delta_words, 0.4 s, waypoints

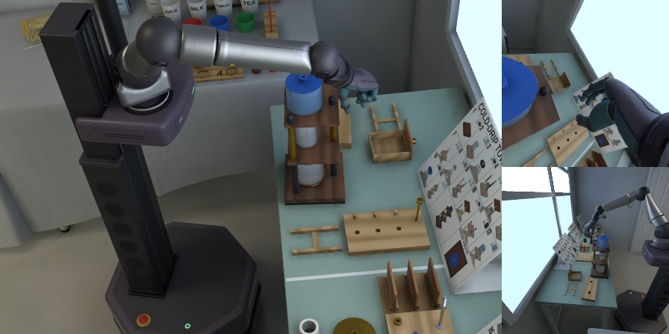R 140 1137 1286, -1 100 1, 80 0 60, 27, tips 15 26 124, 23 68 125, 6 68 125, -10 40 66, -21 39 60. Base. Camera 1490, -7 72 69, 99 10 0

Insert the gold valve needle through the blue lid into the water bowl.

R right 92 down 120 near 61 cw 11 open 1t500500500i500500500m500500500l500500500
